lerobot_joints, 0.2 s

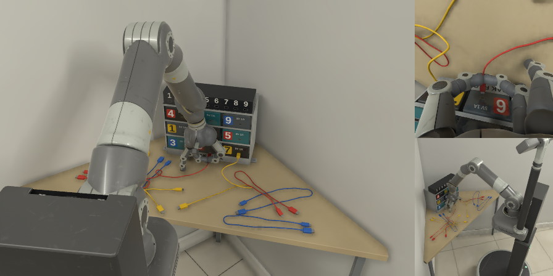R joints 0 56 -7 89 -18 33 -87, 692 -104 40, 12 -18 -98, 12 98 -17, 0, tips 0 -11 159, 30 91 178, 0 7 161, -30 91 178. Torso joints 814. Base. Camera -419 -239 955, 80 10 -59, 12 -99 -1
{"j1.pos": 0.4, "j2.pos": 55.6, "j3.pos": -6.5, "j4.pos": 88.9, "j5.pos": -18.3, "j6.pos": 33.1, "j7.pos": -87.5, "grip.pos": 0, "thumb_x.pos": 0.0, "thumb_y.pos": -11.0, "thumb_z.pos": 159.0, "index_x.pos": 30.3, "index_y.pos": 91.3, "index_z.pos": 177.7, "middle_x.pos": 0.0, "middle_y.pos": 7.3, "middle_z.pos": 161.5, "ring_x.pos": -30.3, "ring_y.pos": 91.2, "ring_z.pos": 177.6, "t1.pos": 813.7, "forward.pos": 0.0, "left.pos": 0.0, "turn_left.pos": 0.0}

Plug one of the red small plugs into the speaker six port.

{"j1.pos": 1.3, "j2.pos": 55.5, "j3.pos": -5.7, "j4.pos": 89.0, "j5.pos": -18.0, "j6.pos": 32.9, "j7.pos": -88.1, "grip.pos": 0, "thumb_x.pos": 0.0, "thumb_y.pos": 6.0, "thumb_z.pos": 147.0, "index_x.pos": 30.3, "index_y.pos": 93.0, "index_z.pos": 177.1, "middle_x.pos": 0.0, "middle_y.pos": -19.2, "middle_z.pos": 142.0, "ring_x.pos": -30.3, "ring_y.pos": 91.9, "ring_z.pos": 177.0, "t1.pos": 813.7, "forward.pos": 0.1, "left.pos": 0.0, "turn_left.pos": 0.0}
